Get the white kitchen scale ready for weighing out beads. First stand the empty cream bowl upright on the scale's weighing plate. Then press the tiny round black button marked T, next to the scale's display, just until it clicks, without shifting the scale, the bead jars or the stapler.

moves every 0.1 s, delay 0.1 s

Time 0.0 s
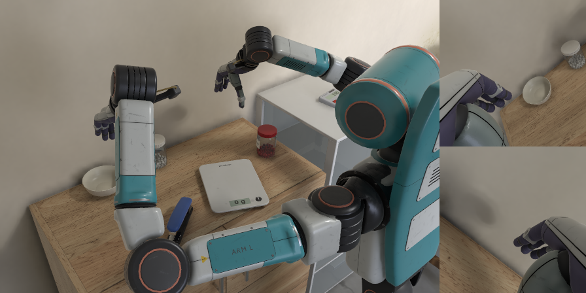C535 R501659538500600500440500580093t515490622i521603619m504605623r487605619l472601598e591643535 L444638447500600500560500420093t515510622i521397619m504395623r487394619l472398598e468643365

hold
L497503505500498500500
L492507512500496500500
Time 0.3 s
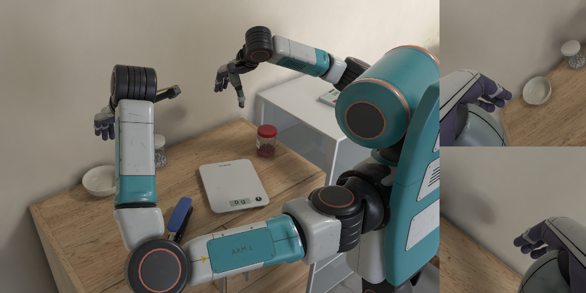C535 R501659538500600500440500580093t515490622i521603619m504605623r487605619l472601598e591643535 L443638447500600500560500420093t515510622i521397619m504395623r487394619l472398598e468643365

L485513522500491500500
R501499500 L479518532500486500500
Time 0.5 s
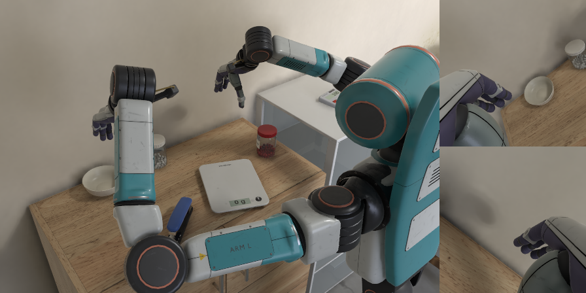C535 R501659538500600500440500580093t515490622i521603619m504605623r487605619l472601598e591643535 L441640450500600500564500423093t515510622i521397619m504395623r487394619l472398598e467644367

L476521536500484500500
L477521535500482501500
